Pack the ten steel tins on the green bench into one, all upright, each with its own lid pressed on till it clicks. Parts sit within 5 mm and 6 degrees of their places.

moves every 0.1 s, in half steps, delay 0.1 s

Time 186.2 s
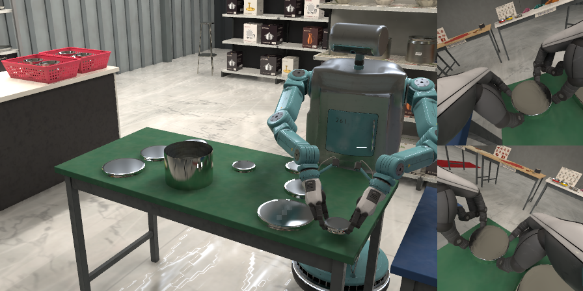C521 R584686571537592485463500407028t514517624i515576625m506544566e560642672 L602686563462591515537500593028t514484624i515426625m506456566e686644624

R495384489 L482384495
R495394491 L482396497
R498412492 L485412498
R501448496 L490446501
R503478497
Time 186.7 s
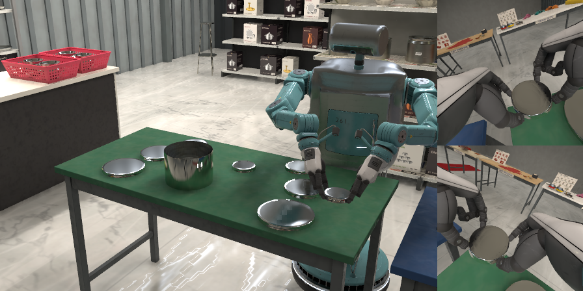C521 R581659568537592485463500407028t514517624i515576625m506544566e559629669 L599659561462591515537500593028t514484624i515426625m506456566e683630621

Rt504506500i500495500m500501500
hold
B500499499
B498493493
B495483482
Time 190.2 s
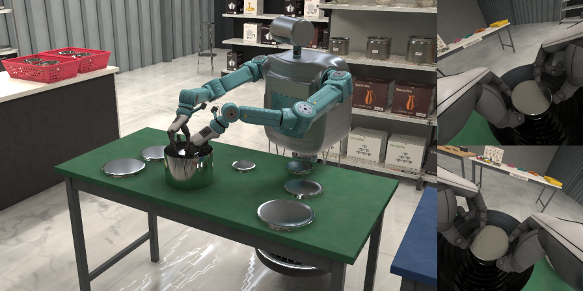C521 R464670679525592469422500437028t513517625i514575626m506545566e494635778 L476670664474591531577500563028t514484624i515426625m506456566e579635674

R505516495 L495516505
L498510507
hold
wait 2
R503500497t503503500i501498500 L497498505t502498500i500502500
R504498499t499500500i500500501 Lt500499500i500500501
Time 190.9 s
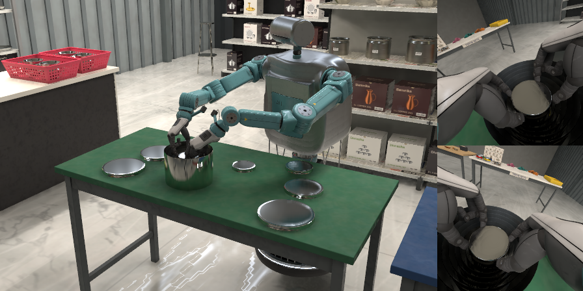C521 R464673679525592469422500437028t513517625i514575626m506545566e495637778 L476673664474591531577500563028t514484624i515426625m506456566e580637674

R502496499t500499500i500501500 L497496505t500501500i500499500
R502494499t500498500i500501500 L499494504t500502500i500498500
R498482501t500497500i500502499 L502482499t501503500i501497499
R497470503t501496500i500503500 L503470497t501503500i501497500
R499476504t502492500i501508500m500499503 L503474497t501507500i501491500m500500503
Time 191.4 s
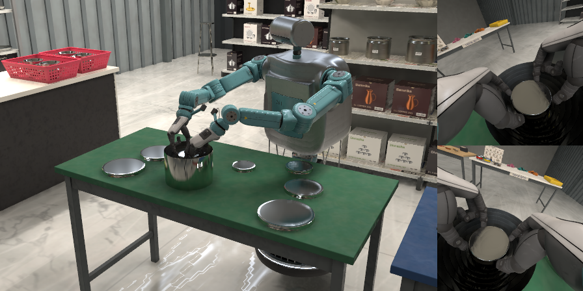C521 R464670679526591468422500437032t513515625i514578625m506545566e494636779 L476671664474591532578500563032t514486624i515423625m506456566e580636674

Rt502494500m500499505 Lt501504500i500493500m500500505
Rt501497500i501504500m500500506 Lm500500506
Rt501500500m500500505 Lm500500505
hold
Rm500500502 Lm500500502
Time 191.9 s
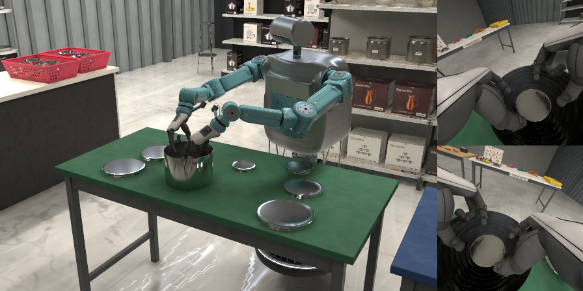C521 R464668680526591468422500437040t515509625i515585626m506544573e494635779 L476668664474591532578500563040t515491624i515415625m506456573e580635673

hold
hold
R499498498
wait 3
R502506499t500505500i500496500 L497506503t500494500i500506500
R505512496500502500500t500510500i500491500 L495510504500502500500t500489500i500511500
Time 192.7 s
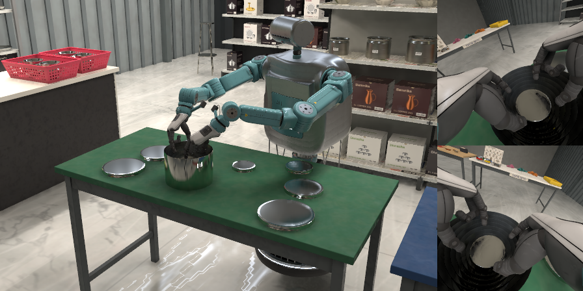C521 R464668679526591468422500437040t515509625i515585626m506544574e494635779 L476668664474591532578500563040t515491624i515415625m506456574e580635673

R505514495t500510500i500489500 L495514505t500493500i500507500
R504514493t500505499i501495499 L495512505t500501500i500501500
R502514493t500499500i500498500 L495512505t500498500i500503500
R503514495t500498500i500498500 L495514504
R505512495t501508499i501489499m500500499 L495514504t500496500
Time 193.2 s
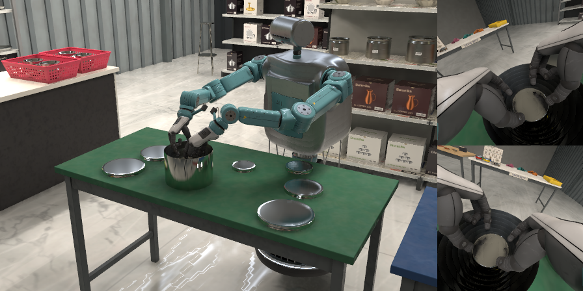C521 R465672678525591468422500438026t515518624i516575625m506544574e495636778 L475671665474591532578500562029t515485624i515424625m506456574e579636675

R504514493t500502500i500498500m500500501 L493514506t500495500i500505500
R504514493t500504499i500497499m500500501 L493512506t501487498i502514497m500500497
R503514495t499498500i499505500m500500501 L495514505t500499500i500501500m500500501
R503522497 L499522502i500495501m500500501
R502530499 L501530502
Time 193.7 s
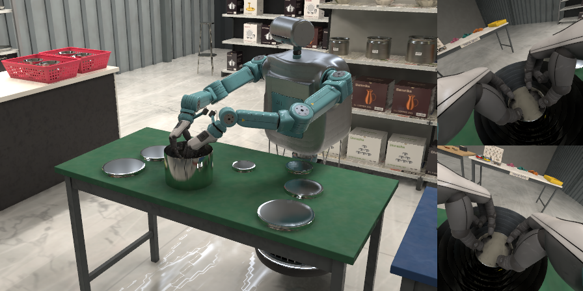C521 R466675677525591468422500438020t516522624i516570625m506544574e497637776 L474674666474591532578500562014t516474623i516435624m506456573e577637677

R502530499t500499501 L501530502t499506501i499494501
Rt500498501 Lt499507502i499494501
Lt498509502i498493501
R499526498t500502500i500497500m500500498 L498526501t498510502
R499512496t500503500i500496500m500500497 L498512501t498511502i498492501
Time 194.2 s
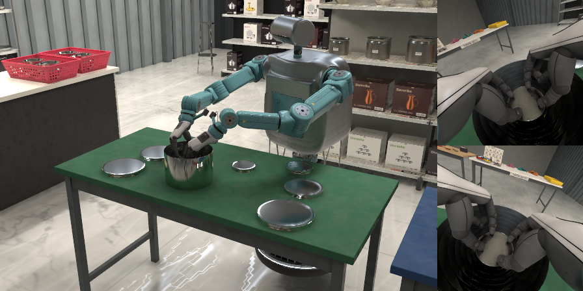C521 R466675677525591468422499437020t516523624i516572625m506544574e497638776 L474675666473591532578501562015t516474623i516430625m506457574e577638677

R498494499m500500497 L499494498t498512502
R491474507m500500497 L506474490t498512501i499492500
R486456516t499500500i500499500m500500497 L514458482t498508500e513476480
R489464513t499495501i499504501m500500502 L513464486t500499500i500500499
R495486505m500499504 Lt501494499i501504500
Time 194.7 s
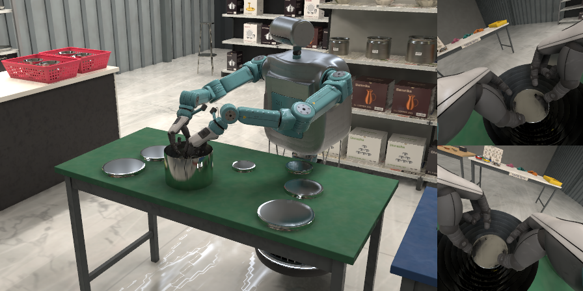C521 R464670679525591468422500438017t516524624i516569625m506544570e495636777 L475670664474591532578500562032t514486625i514422625m506456574e578636675

Ri500503500
R500500500t500499500m500500502
Li500502500
Lt500499500i500501500
R500500500 L500500500t500501500i500499500
R507478504t500494500i500506500 L507478502t500507500i500493500
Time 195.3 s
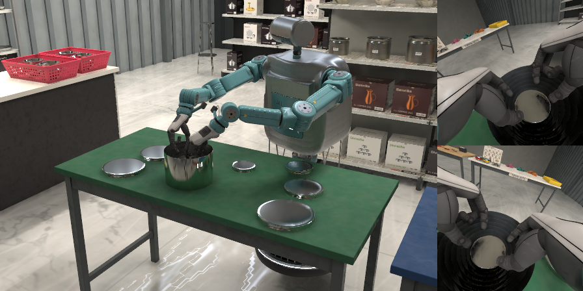C521 R464669679525591468422500438023t515520624i515573625m506543574e495636778 L476669664474591532578500562023t515480624i515426625m506456574e579635674

R518446512500502500500t500488500i500512500 L519446507500502500500t500513500i500487500
R542434524500504500500t500484500i500516500 L541434520500504500500t500517500i500484500
R569448539500506500500t500485500i500514500 L567446533500506500500t500513500i500488500
R587474551502506499500t500491500 L588472540499508498500
R596494554502508499500 L595494542499508498500e583516456
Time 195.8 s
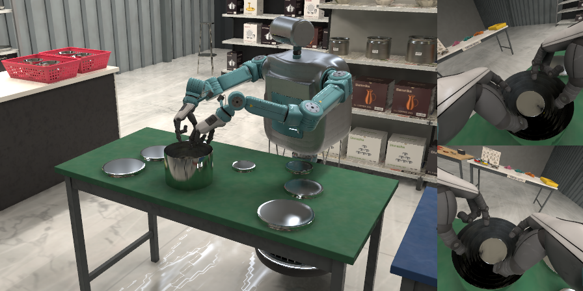C521 R472658684524591467420499440046t515505625i515589626m506543574e490636784 L484658668475591532580501561048t515496624i515410626m506456574e587633668

R598510556502508499500e490530538 L596510546499510498500i500499500
R598518556502508499500e494528531 L596518546501510498500
R597526556502508499500 L595524544501510498500
R594534555502508499500 L595534544501508498500
R591546552502506499500 L588546542501508498500
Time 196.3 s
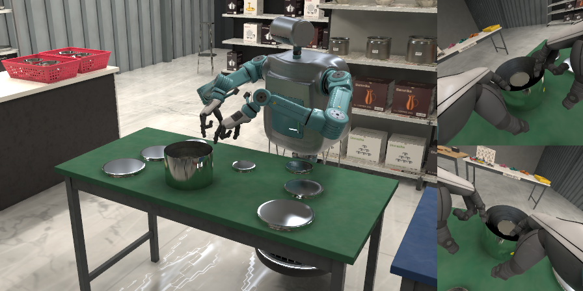C521 R497659698521592466416499446052t515501625i515593625m506543574e488644793 L509659679478592533584501554052t515499624i515407626m506456574e608638659

R584560547502506499500 L582558540499508498500
R571576540504506499500e521548515 L569574533500508500500
R557590532e522548521 L555588526502506499500
R539594520501502498500e522546525 L538594518501504498500
R522590513e520542526 L522588511
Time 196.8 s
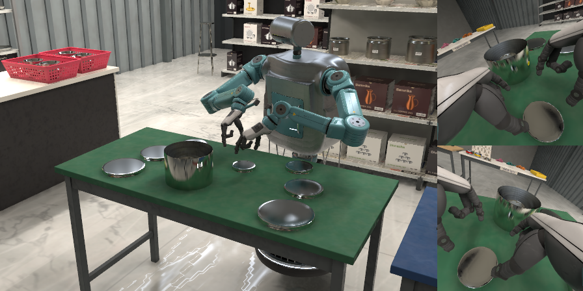C521 R517676710519592466413500451052t515501625i515593625m506543574e493656797 L529676688480592534587501549052t515499624i515407626m506456574e628645658

R508562506500502500500e513528517 L509562504500502500500
R503528503 L502528501
L500506500
hold
Lt500499500
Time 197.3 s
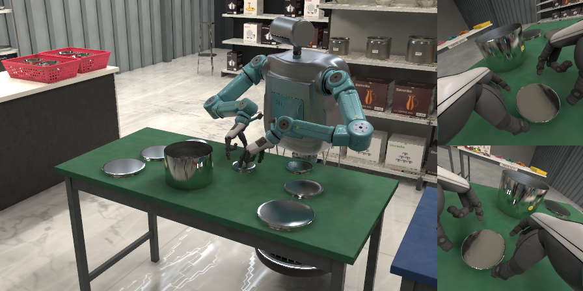C521 R520689712519592465412500452052t515501625i515593625m506543574e496662801 L532689690481592534588500548052t515499624i515407626m506456574e632650660

R499510498t501505500i500494500 L500510500t500493500i500505500
R499524498t501511500i500488500 L500526500t500487500i500511500
R500536500t500511500i500488500 L498538501t500487500i500511500
R499540498t500511500i500490500 L498540501t500495500i500510500
R503530495500498500500t500502500i500497500 L497530505t500497500i500503500m500500499
R506514490t500503500i500496500m500500497 L494512510t500502500i500502500m499500500
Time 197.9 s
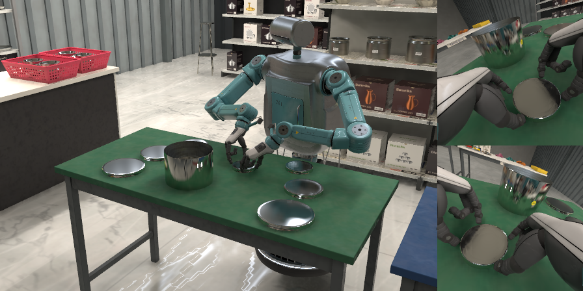C521 R520696711519592466412500452034t515512625i515580626m506543574e498665803 L532696690481592534588500548034t515487624i515419626m506456574e632653662

R506508490t501503500 L495508512t501498500i500503499
Rt502505500i501494500m500500497 Lt502495500i501506499m500500497
R505508495500500500500m500500497 Lt503495500
Rm500500497 L498508509500500500500m501500497
Rm500500497 Lm500500497
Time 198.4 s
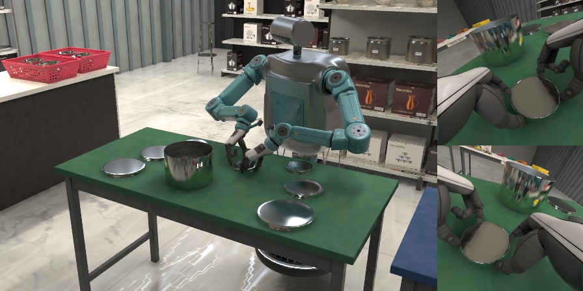C521 R521697710519592466412501452033t513513624i514578626m506543570e498665802 L532697690482592534588500548033t513488624i514421625m506456572e632653662

hold
Rt503506500m500500497 Lm500500497
hold
Lt504495500m500500497
R505488495 L496488507
R503460495e491482484 L496460507
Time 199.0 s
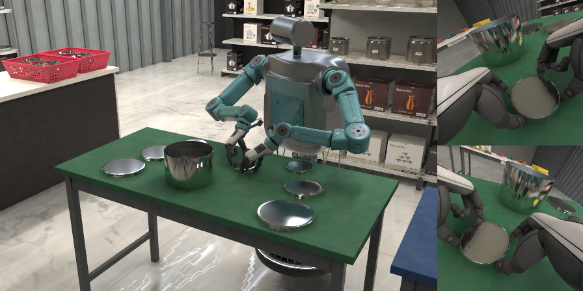C521 R521697710519592466412501452033t513513624i514578626m506543565e498665802 L532697690482593533587499549033t513487624i514421625m506456566e631653662

R497424490e482466474 L491422505e487468485
R492400488e481456468 L486402502502500501500e476460482
R480396481498496501500e479450469 L474398495502498501500e462460484
R466400474t505505500i501495499m500501500e477446471 L459400488
R449410466499494498500 L445410482501496502500
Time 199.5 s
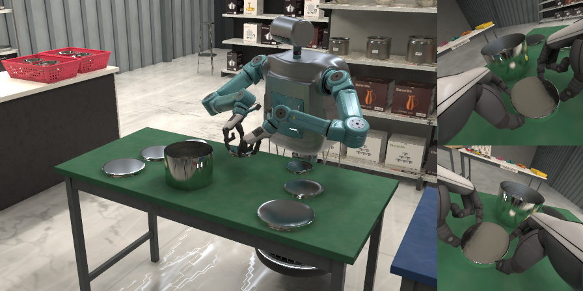C521 R517676708519592466413500451033t512513624i514579626m506543565e494657797 L528676688481592533587500550033t513487624i514421625m506456566e627646659

R437422459499492498500 L433424475500496500500
R425438454498492501500 L423440469502494499500
R417452448498492501500 L416454465502494501500
R412466445498490499500 L411466463501492502500
R410474446498490499500 L408474461501492502500
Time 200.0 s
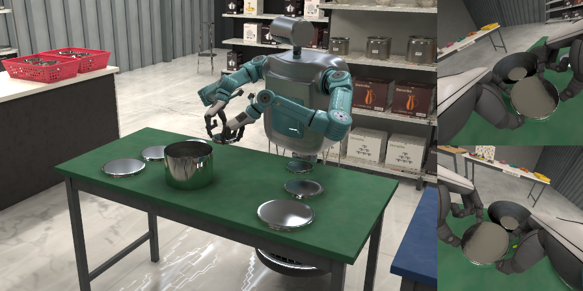C521 R497660698521592468416501446033t513513624i514579625m506544565e489645792 L509660679480592533584499555033t513487624i514421625m506456566e610639659

R410482446498490501500e499462475 L406482462501492502500
R410486444498492501500e505460467 L406488460501492502500
R410500444498492501500e513466459 L408502461499492502500
R414518445496490501500e520472453 L411520463499494502500
R431538455496492501500 L425540471499494502500
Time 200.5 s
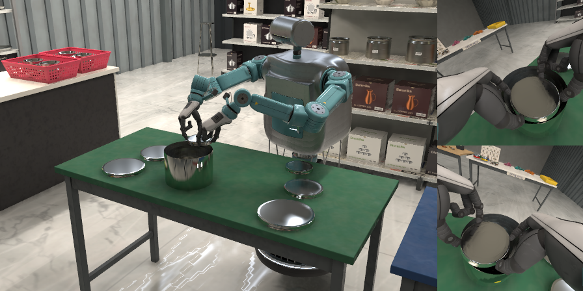C521 R472658685524592470420502440033t513513624i514578625m506544565e490635785 L486658667477592531579499561033t513487624i514421625m506456566e589633666

R456554469 L450556483
R483546482 L472548495501498502500
R497522490
L493502506
R507498494
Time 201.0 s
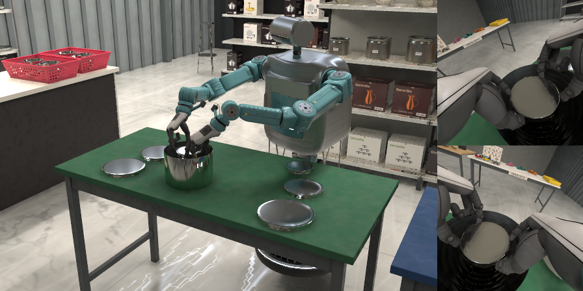C521 R463668680525592470422501438033t513513624i514578625m506544565e494634778 L477668662476592531578499563033t513487624i514421625m506456566e579634674

Lt505495500i501505500m500499500
R507504494 L498504507
R509510493 L498510507
R509514493 L498514507
R507516494 L496514507
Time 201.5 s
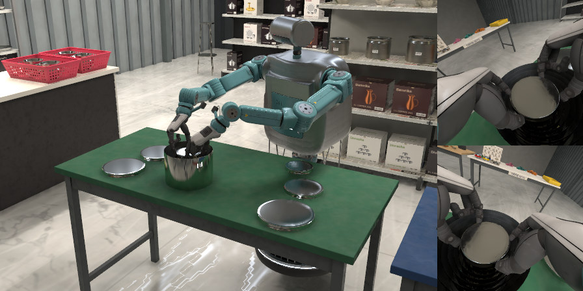C521 R463669680524592470422500438033t513513624i514578625m506544565e494635778 L477670662476592530578500563034t513487624i514421625m506455566e580635674

R507510494 L496510509
hold
R507500494 L496506507
hold
hold
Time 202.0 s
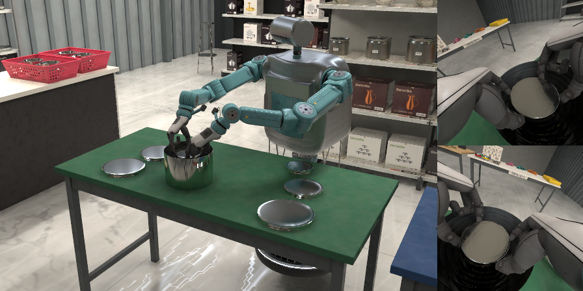C521 R463672680524592470422500438033t513513624i514578625m506544565e495636778 L477671662476592530578500563033t514487624i514421625m506455566e580636674

R505496496 L494506510
R504496499 L494506514
R504498501
hold
hold
R507498494500498500500t505505500
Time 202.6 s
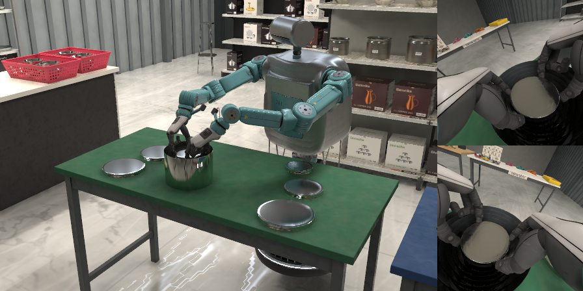C521 R463672681524592470422500438033t514514624i514579625m506544565e494637779 L477671663476592530578500563033t514487624i514421625m506455566e580636674

R507496496t502502500i500498500 L498500509t502498500i500502500
R508496498t500499500i500501500 L500498508t500501500i500499500
R506496498 L500498506
R504494499t500498500i500501500 L499494504t500503500i500499500
R502480501t501497500i501502500 L501482502t501504500i501498500
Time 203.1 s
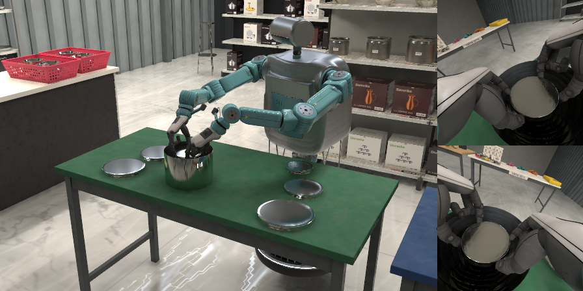C521 R463671681524592470422500437034t513514624i514580625m506544565e494637779 L477671663476592530578500563034t513487624i514419625m506455566e580636674

R501468502t501495500i501503500 L502468499t501505500i501497500
R499474502t502490500i501510500m500499504 L504474499t502509500i501491500m500501504
Ri501508500m500500506 Lm500501505
R500500500t501496500i501505500m500500506 Lt501504500i500496500m500500506
Rm500500505 Lm500500505
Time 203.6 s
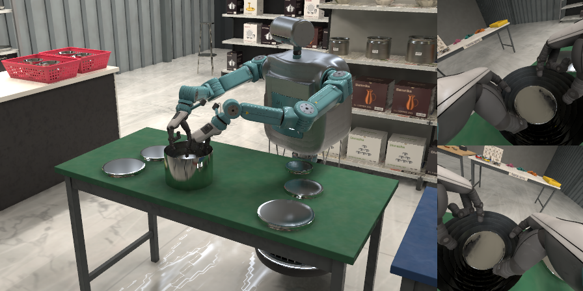C521 R463667681524592470422500437047t514504624i515589625m506544569e493635780 L478666663476592531578500563047t515496624i515411625m506456569e580635673

Rt500503500i500496500 Lt500495500i500504500m500500504
R503506495t500509500i500494500m500500502 L496506501t500493500i500509500
R504514493t500511500i500494500 L495514504t500493500i500506500
R506518492t500504500i500494500 L493518506498500501500t500494500i500506500
R506516492t500503500i500494500 L493516506t500495500i500504500
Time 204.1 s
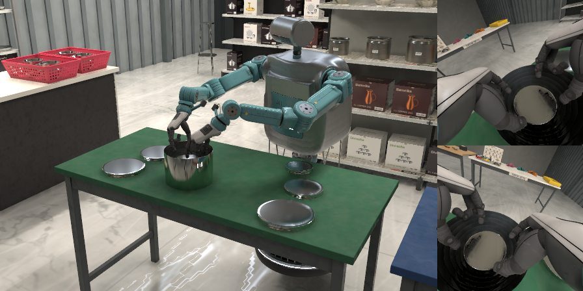C521 R464668680525592470422500437038t515511624i515584625m506544574e494635779 L477668663476592531578500563038t515491624i515418625m506456574e580635673

R504516491t500498500i500499500 L493516506
R504516491t500506500i500494500m500500499 L493516504i500503500e495498504
R504516493t500501500i500498500m500500501 L493516504t501493500i501508499m500500498
R506518492t500503500i500496500m500499500 L495516504t500500501i500501500m500500499
R505524495i500501500m500500501 L497524505t500500501i500498500m500500501
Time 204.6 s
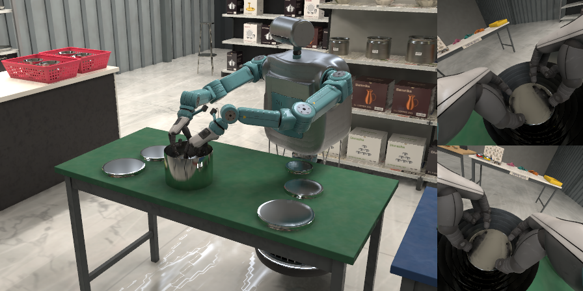C521 R465672678525592470422500437030t515515624i515577625m506544574e496637777 L475672665476592530578500563029t515485624i515424625m506456574e579636675

R502530499 L501530502m500500501
R500530500499500498500t501501500 L501532502
R499530498 Lt500503500
Rt500499500
R499526498 L497526503
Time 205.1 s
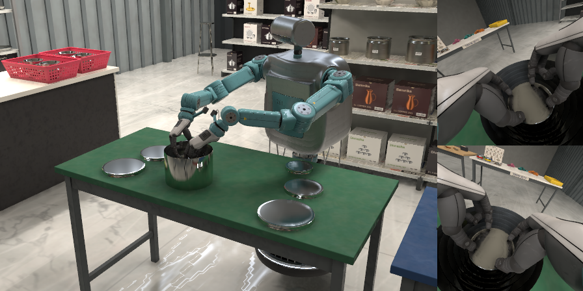C521 R465674678525592469422500437030t515516624i515578625m506544575e496637776 L476674665475592530578501563028t516482624i515422625m506456574e578637675

R499512496 L496512501t498504501
R497492497i499501501 L496494501t498505501i500499501
R494462502 L501462496
R492430508 L506432492
R492422515 L510420491t500499500
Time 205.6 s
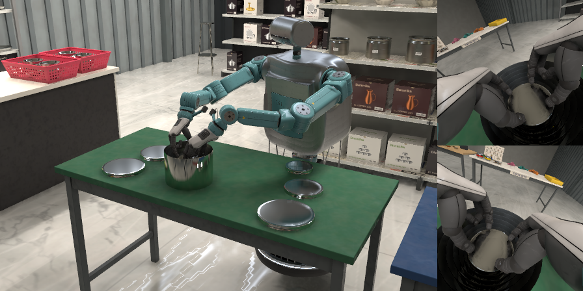C521 R465671678525592470422501437031t515515624i515579626m506544575e496636777 L475671664476592530578500563032t515486625i515421626m506456574e578636675

R493434510 L510436491
R495464505i501499499 L504464493
R499488502 L501488498
L500500500
hold
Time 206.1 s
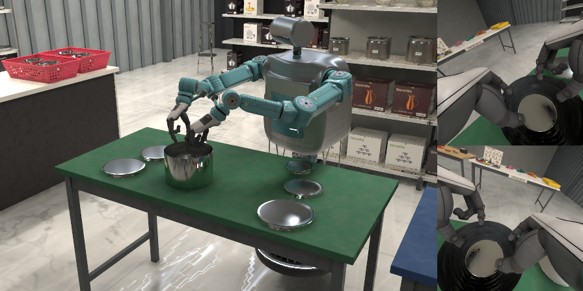C521 R463658680525592469422500437031t515515624i515578625m506544575e493631778 L477657663475592530578500563032t515486625i515421626m506456574e579630673

hold
hold
hold
R498502501
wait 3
B497500503
B487501512
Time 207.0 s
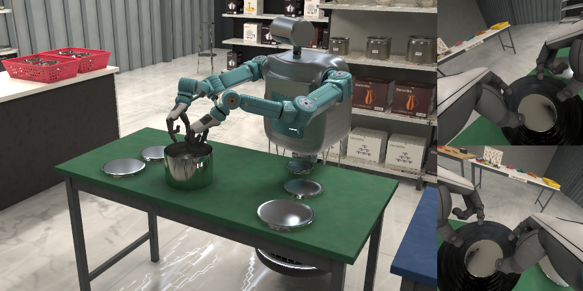C521 R463658680525592469422500437031t515515624i515578625m506544575e493631778 L477658663475592530578500563032t515486625i515421626m506456574e579630673

B473501525
B459502537
B449502546
B443501552
B441501555
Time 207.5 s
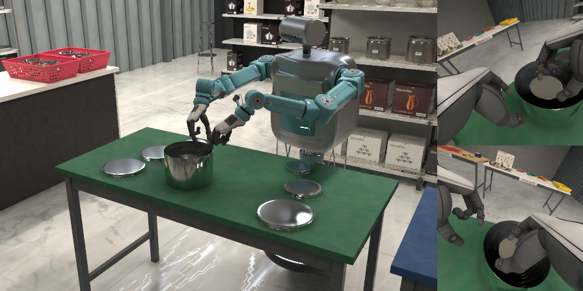C521 R489658675528592472429500429031t515515624i515578625m506544575e508631776 L504658659472592527571500571032t515486625i515421626m506456574e605629680

B442501555
B446501550
B455501542
B466501532
B479501520
